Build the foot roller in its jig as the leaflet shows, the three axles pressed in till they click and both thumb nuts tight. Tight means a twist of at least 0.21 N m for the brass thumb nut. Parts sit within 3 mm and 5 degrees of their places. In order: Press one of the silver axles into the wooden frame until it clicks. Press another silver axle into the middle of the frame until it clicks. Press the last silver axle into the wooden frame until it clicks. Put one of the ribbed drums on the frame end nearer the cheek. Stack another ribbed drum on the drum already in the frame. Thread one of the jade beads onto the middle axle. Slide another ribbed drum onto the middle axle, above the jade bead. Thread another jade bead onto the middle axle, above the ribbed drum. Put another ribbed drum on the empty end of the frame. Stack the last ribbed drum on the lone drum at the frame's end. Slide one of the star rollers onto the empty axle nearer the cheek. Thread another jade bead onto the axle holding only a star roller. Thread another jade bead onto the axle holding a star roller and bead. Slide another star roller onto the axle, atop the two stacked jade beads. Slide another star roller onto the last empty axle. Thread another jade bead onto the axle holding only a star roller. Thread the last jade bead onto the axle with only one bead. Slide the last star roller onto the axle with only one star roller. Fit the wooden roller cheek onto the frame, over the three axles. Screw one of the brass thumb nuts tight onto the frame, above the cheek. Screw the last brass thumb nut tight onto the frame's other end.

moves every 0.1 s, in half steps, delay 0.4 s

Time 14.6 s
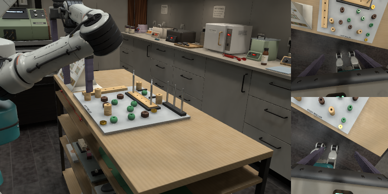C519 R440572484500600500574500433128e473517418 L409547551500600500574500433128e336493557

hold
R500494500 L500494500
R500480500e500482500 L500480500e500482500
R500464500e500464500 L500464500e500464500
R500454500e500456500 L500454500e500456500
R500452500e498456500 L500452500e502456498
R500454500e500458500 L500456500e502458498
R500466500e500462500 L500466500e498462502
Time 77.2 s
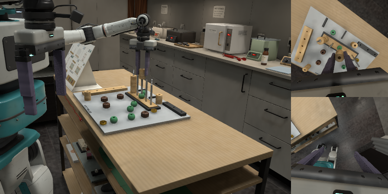C519 R441557404500600500482500402128e403502340 L497585585500600500592500462034e426537595

L500540500
L500522500500500498510
L500508500500500498509
L500502500
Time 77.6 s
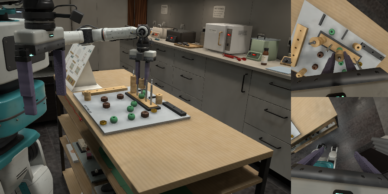C519 R441557404500600500482500402128e403502340 L497598585499600500592500462034e424538595

hold
hold
hold
hold
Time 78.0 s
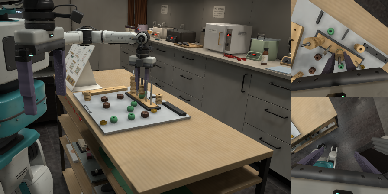C519 R441557404500600500482500402128e403502340 L497604585500600500593500462034e423539596

hold
L500476500
L500448500
L500422498
L496412493e514486497
L489432466e508488498
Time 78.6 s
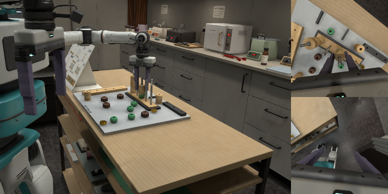C519 R441557404500600500482500402128e403502340 L497604585500600500592500462043e423539596

L479462437e502494502
L471500420e496500503
L468528415500500502500e496502501
L469540411
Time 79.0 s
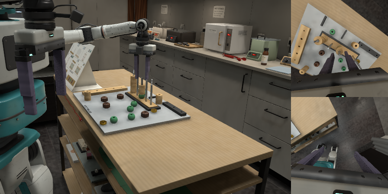C519 R441557404500600500482500402128e403502340 L496585581501600499592499462043e424536595

L469544411
L470548416
L475554428
L484552452
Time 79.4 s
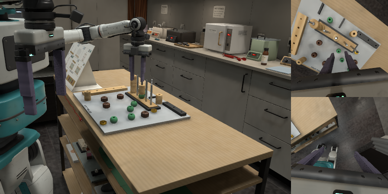C519 R441557404500600500482500402128e403502340 L491588566500600501592500462043e423536596

L494546479
L497528495
L498512500
hold
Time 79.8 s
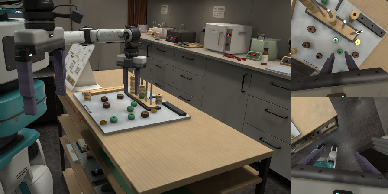C519 R441557404500600500482500402128e403502340 L485599549500600501592500462043e425538595

hold
hold
L500520502
L500544502
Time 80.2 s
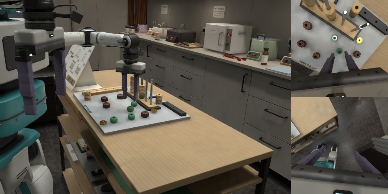C519 R441557404500600500482500402128e403502340 L484604547500600500592500462043e426539594

L500556502
L500554502
L500540500
L500522500
hold
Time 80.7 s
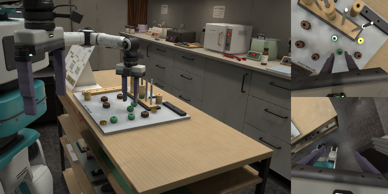C519 R441557404500600500482500402128e403502340 L484610548500600500592500462043e425541594

hold
L500500500500500500460
L500500500500500500460
L500502500500500500460
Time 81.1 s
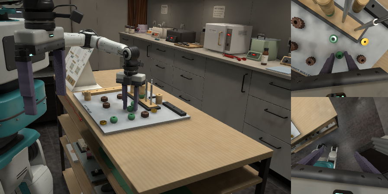C519 R441557404500600500482500402128e403502340 L484617548500600500592500462043e426542594

hold
L500500500500500500467
hold
hold
hold
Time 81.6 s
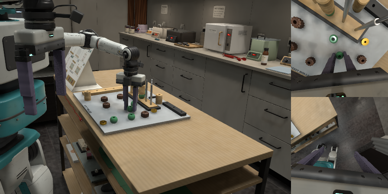C519 R441557404500600500482500402128e403502340 L484618548500600500592500462032e426542594

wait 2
L500474502
L504444507
L506420521500502500500
L512408536500506500500
L518404545500508500500
L519408553500508502500
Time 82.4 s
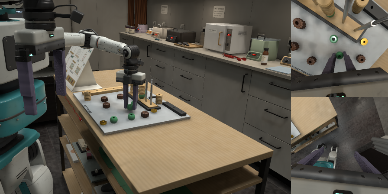C519 R441557404500600500482500402128e403502340 L484614548500600500592500462032e425541594

L524420566500508502500
L529436580502508500500
L532460591502508500500
L532480593502506500500
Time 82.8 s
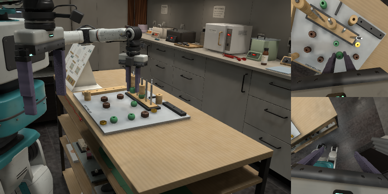C519 R441557404500600500482500402128e403502340 L487594557500600499591499458032e423538595

L529494580502506500500
Re500500502 L523500559e505494497
L512502530
L504502509
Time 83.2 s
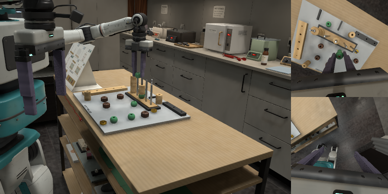C519 R441557404500600500482500402128e403502340 L493582574500600499588500452032e424536595

hold
L500502500
hold
hold
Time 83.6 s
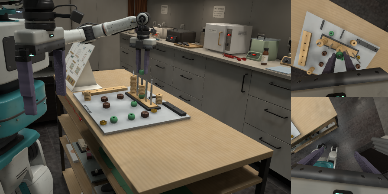C519 R441557404500600500482500402128e403502340 L497581585500600499587500450032e426535594

L500514500
L500530500
L500536500
L500534500
L500532500
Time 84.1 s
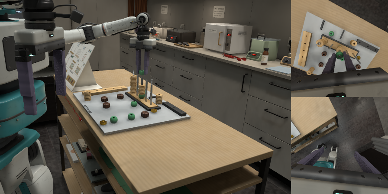C519 R441557404500600500482500402128e403502340 L497582585500600500587500451032e426535595

L500532500
L500526500
L500518500500500500510
L500508500500502500509
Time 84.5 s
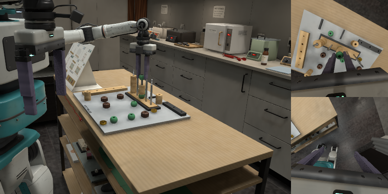C519 R441557404500600500482500402128e403502340 L497589585500600500587500450032e424536595

hold
hold
hold
hold
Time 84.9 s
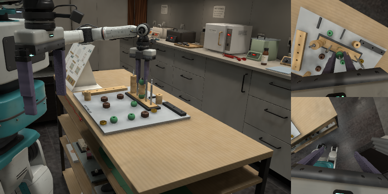C519 R441557404500600500482500402128e403502340 L497595585500600500587500451032e424537595

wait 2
L500474500
L500446500
L496422499
L485412499500498500505
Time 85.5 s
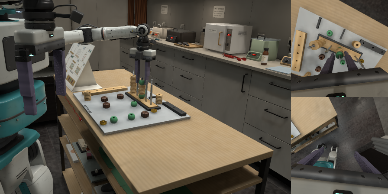C519 R441557404500600500482500402128e403502340 L497595585500600500586500450041e424537595

L453432500500496500500
L420462498500496500500
L400484499500494500500
L393496498500494502500
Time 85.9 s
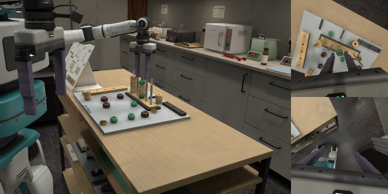C519 R441557404500600500482500402128e403502340 L497584585500600500586500450041e425536595

L393502496498496502500
L395502496498496502500
L393502498498494502500
L393502496498494502500e383466486
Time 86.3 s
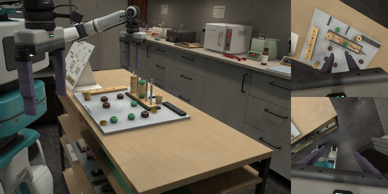C519 R441557404500600500482500402128e403502340 L479574584501600501588499453046e407532600

L393502496498494502500e375448471
L393502496498494502500e379458460
L395506496498494502500e386486455
L403516498498494500500e400506452
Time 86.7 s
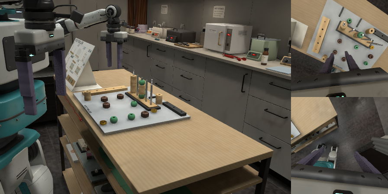C519 R441557404500600500482500402128e403502340 L459574584501600501590499456046e389529600

L432550498
L465584499
L488600501
L498598500
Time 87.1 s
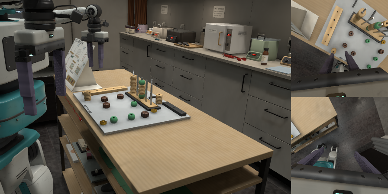C519 R441557404500600500482500402128e403502340 L436575583501600501592500460046e362522592

L498580498e505512503
L500556498e503510504
L500528500e502506502
L500510502
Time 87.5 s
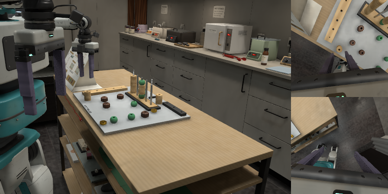C519 R441557404500600500482500402128e403502340 L426594583500600500592500462046e351525586

hold
L500500500
hold
hold
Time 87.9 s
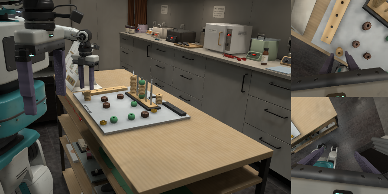C519 R441557404500600500482500402128e403502340 L426604583500600500592500462046e352526586

L500518502
L500534502
L500540502
L500538500
L500528500
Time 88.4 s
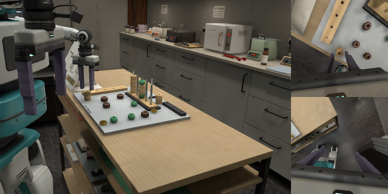C519 R441557404500600500482500402128e403502340 L426604583500600500592500462046e352526586

L500516500
L500508500
Le500508500
hold
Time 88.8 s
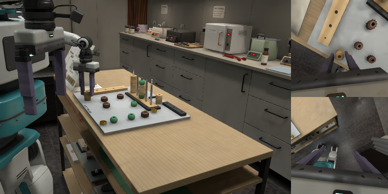C519 R441557404500600500482500402128e403502340 L426613583500600500592500462046e353526588

L500500500500500500460
L500500500500500500460
L500500500500500500460
hold
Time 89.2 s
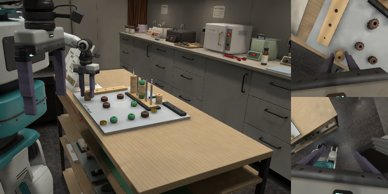C519 R441557404500600500482500402128e403502340 L426615583500600500592500462046e354528588

hold
L500500500500500500490
L500500500500500500490
L500500500500500500490
hold
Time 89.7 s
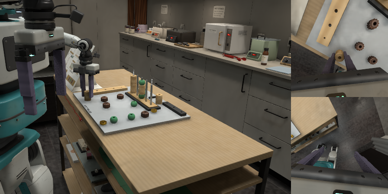C519 R441557404500600500482500402128e403502340 L426615583500600500592500462034e354528588

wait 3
L504478499
L514454497
L541446489
L568448482e565508537
L583454478e587514543
L589460477e596512539
L591462477e603508531
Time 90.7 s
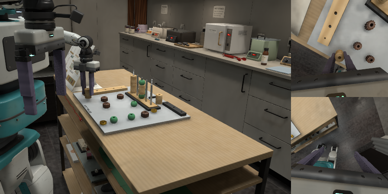C519 R441557404500600500482500402128e403502340 L428608583500600500592500462034e356526590

L591462475e605514525
L591462475
L591462477
L589464477
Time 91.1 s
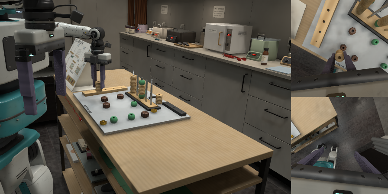C519 R441557404500600500482500402128e403503341 L447598578500600500592500462034e377529598

L589462477
L591462477
L591462477
L591462475
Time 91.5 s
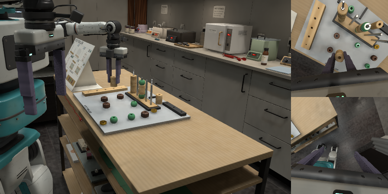C519 R441557404500600500482500402128e403502340 L467590573500600500592500462034e401532600

L589462475
L589462477
L585464478
L564482484
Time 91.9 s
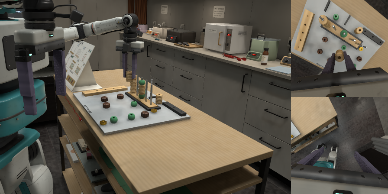C519 R441557404500600500482500402128e403502340 L484582568500600500592500462034e418534597

L541500491
L520506496
L506504499
hold
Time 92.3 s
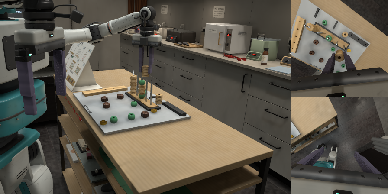C519 R441557404500600500482500402128e403502340 L505573562499600499592500462034e441534586

hold
hold
L500516502
L500532502
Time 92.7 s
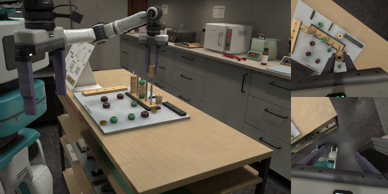C519 R441557404500600500482500402128e403502340 L509574561500600500592500462034e443534585

L500546500
L500554500
L498564500
L498574500
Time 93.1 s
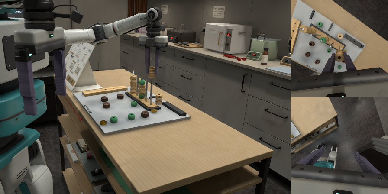C519 R441557404500600500482500402128e403502340 L509578562500600500592500462034e442535585

L500578500
L500578500
L500572500
L500562500
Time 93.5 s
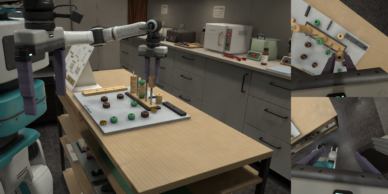C519 R441557404500600500482500402128e403502340 L509592562500600500592500462034e440539587

L500540500
L500522500500500500510
L500508500500500500509
hold
